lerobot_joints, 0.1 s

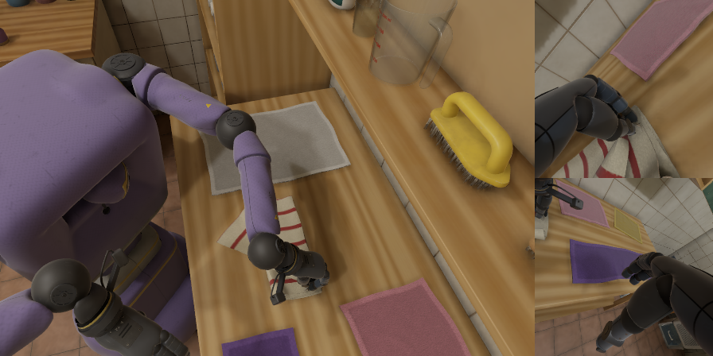R joints 113 45 -90 120 -114 84 -103, 526 -168 175, 0 0 -100, 100 0 0, 83, tips 17 -11 104, 26 92 107, 7 92 107. L joints 96 7 -98 58 53 -84 98, 692 117 26, 0 1 -100, -75 -66 -1, 0, tips 16 -31 107, 26 -42 107, 7 -42 107. Torso joints 248. Camera 760 -191 821, -31 52 -80, 86 51 0
{"right_j1.pos": 113.5, "right_j2.pos": 45.1, "right_j3.pos": -90.4, "right_j4.pos": 120.3, "right_j5.pos": -113.6, "right_j6.pos": 83.7, "right_j7.pos": -103.5, "right_grip.pos": 100, "right_thumb_x.pos": 16.7, "right_thumb_y.pos": -10.8, "right_thumb_z.pos": 104.2, "right_index_x.pos": 26.3, "right_index_y.pos": 91.7, "right_index_z.pos": 106.6, "right_middle_x.pos": 7.2, "right_middle_y.pos": 91.7, "right_middle_z.pos": 106.6, "left_j1.pos": 96.3, "left_j2.pos": 7.3, "left_j3.pos": -98.2, "left_j4.pos": 58.3, "left_j5.pos": 53.1, "left_j6.pos": -84.1, "left_j7.pos": 97.5, "left_grip.pos": 0, "left_thumb_x.pos": 15.8, "left_thumb_y.pos": -31.4, "left_thumb_z.pos": 106.8, "left_index_x.pos": 26.3, "left_index_y.pos": -41.9, "left_index_z.pos": 107.2, "left_middle_x.pos": 7.2, "left_middle_y.pos": -41.9, "left_middle_z.pos": 107.2, "t1.pos": 247.9}

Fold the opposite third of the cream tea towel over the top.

{"right_j1.pos": 113.5, "right_j2.pos": 45.1, "right_j3.pos": -90.5, "right_j4.pos": 120.2, "right_j5.pos": -113.6, "right_j6.pos": 83.7, "right_j7.pos": -103.5, "right_grip.pos": 100, "right_thumb_x.pos": 16.7, "right_thumb_y.pos": -10.8, "right_thumb_z.pos": 104.2, "right_index_x.pos": 26.3, "right_index_y.pos": 91.7, "right_index_z.pos": 106.6, "right_middle_x.pos": 7.2, "right_middle_y.pos": 91.7, "right_middle_z.pos": 106.6, "left_j1.pos": 96.1, "left_j2.pos": 7.1, "left_j3.pos": -98.2, "left_j4.pos": 57.8, "left_j5.pos": 52.9, "left_j6.pos": -83.8, "left_j7.pos": 97.5, "left_grip.pos": 1, "left_thumb_x.pos": 17.3, "left_thumb_y.pos": -29.9, "left_thumb_z.pos": 104.3, "left_index_x.pos": 26.3, "left_index_y.pos": -51.4, "left_index_z.pos": 105.2, "left_middle_x.pos": 7.2, "left_middle_y.pos": -52.5, "left_middle_z.pos": 106.7, "t1.pos": 248.0}
